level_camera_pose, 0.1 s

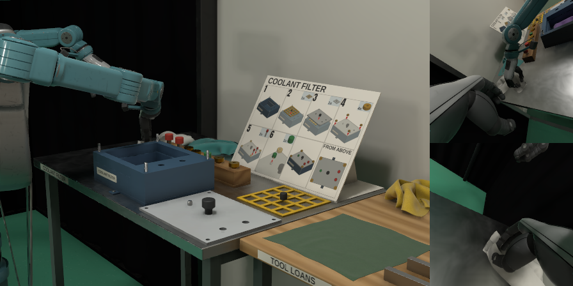R -232 492 2004, 0 100 2, -16 -2 99, 15, tips 16 35 122, 21 63 124, 4 67 124. L -387 338 2075, 0 100 0, -100 0 4, 47, tips 15 -16 124, 21 -78 125, 4 -79 126. Base. Camera 511, 0 24 97, 100 0 0
R442623751500600502484498599015t500500500i500500500m500500500 L403585769500600500400500504047t500500500i500500500m500500500 B500500500

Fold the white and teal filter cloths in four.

R442623751500600502484498599010t500503500i500496500m500496500 Li500501500m500501500
